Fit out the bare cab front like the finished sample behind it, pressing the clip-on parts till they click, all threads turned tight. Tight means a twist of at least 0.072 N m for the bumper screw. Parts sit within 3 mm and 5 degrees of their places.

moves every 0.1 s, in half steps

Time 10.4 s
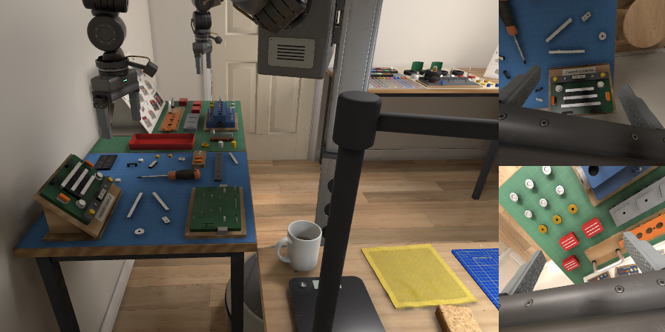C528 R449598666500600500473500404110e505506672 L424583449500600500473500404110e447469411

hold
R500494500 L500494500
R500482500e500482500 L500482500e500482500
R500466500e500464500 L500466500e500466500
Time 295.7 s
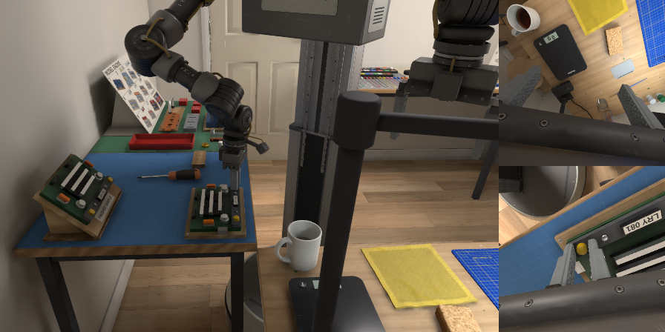C528 R491639477500600500480500402020e434544486 L573560380500600500581500441110e616447388

R499440496
R499412487500496500500e493438457
R496396474500490500500e496402435
R494390459502484500500e499382432
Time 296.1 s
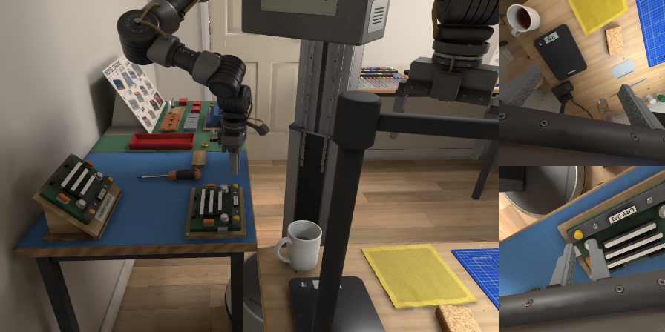C528 R490623475500600499483499401020e433532478 L573560380500600500581500441110e616447388

R490396450502482500540e500380442
R490408444502480500540
R489436446500480500540
R491466448500480500540
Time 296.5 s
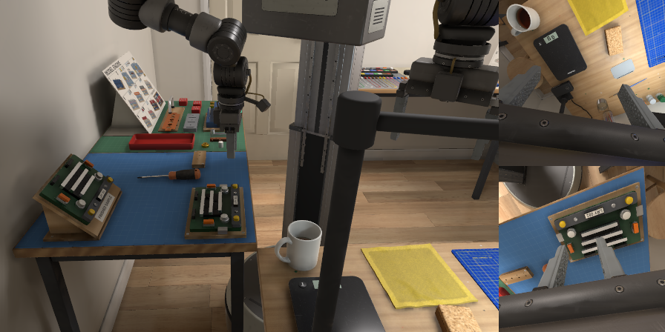C528 R489606466500600500495500400041e433512469 L573560379500600500581500441110e616447388

R491490456500484500540
R494500467500488500540
R497500481500492500535
hold
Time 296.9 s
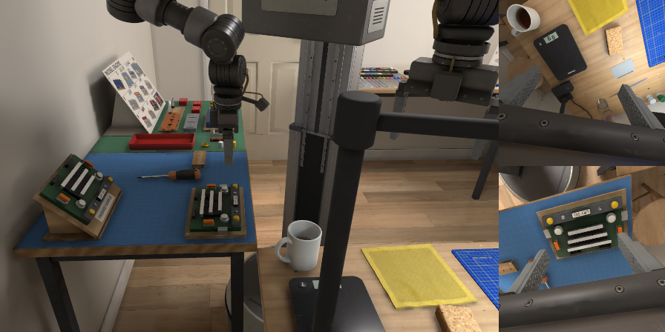C528 R487604457500600500505500400104e433509468 L573560380500600500581500441110e616447388

hold
hold
hold
hold
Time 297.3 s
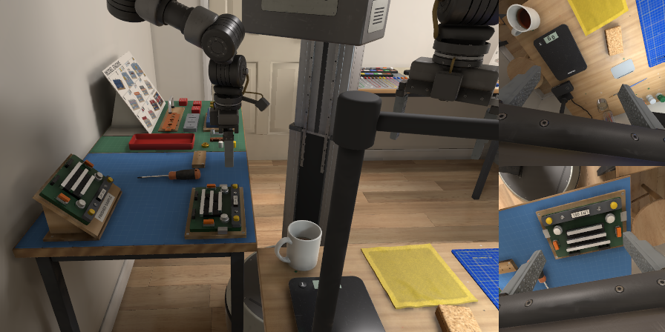C528 R487604457500600500506500400110e433509468 L573560380500600500581500441110e616447388

hold
R500500502
hold
hold
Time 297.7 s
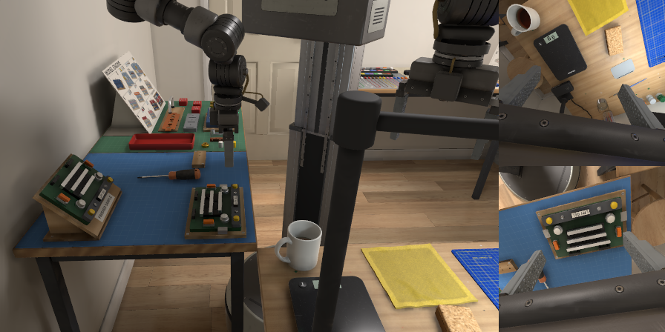C528 R487604457500600500506500400110e433509468 L573560380500600500581500441110e616447388

hold
hold
hold
hold
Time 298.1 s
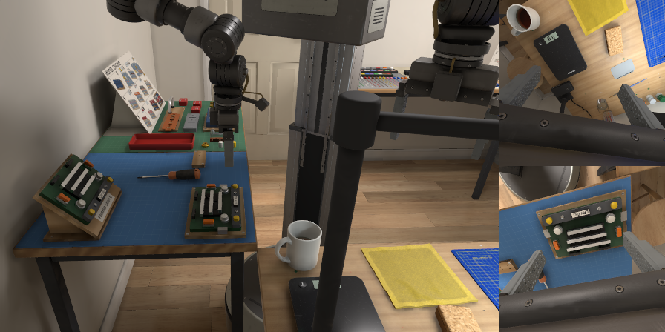C528 R487604457500600500506500400110e433509468 L573560380500600500581500441110e616447388

done
